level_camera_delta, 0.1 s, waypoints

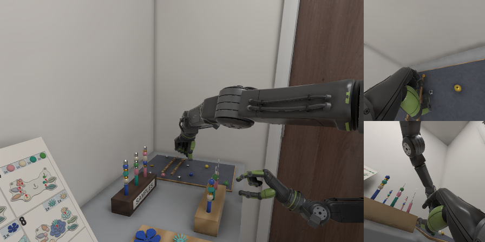R 200 345 647, -94 26 20, -21 -95 23, 15, tips 15 26 125, 15 68 125, 7 43 74, -10 40 66, -22 39 60. L 36 361 897, 0 100 -1, 21 -1 -98, 10, tips 17 -29 106, 18 -65 108, 6 -43 74, -10 -40 66, -21 -39 60. Base. Camera 404, 1 21 98, 100 -3 0

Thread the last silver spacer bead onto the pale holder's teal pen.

R500500500500500500499t500500500i500501501r500500500l500500500 L500516505500501500499t500500500i500502500m500500500r500500500l500500501 B500500500
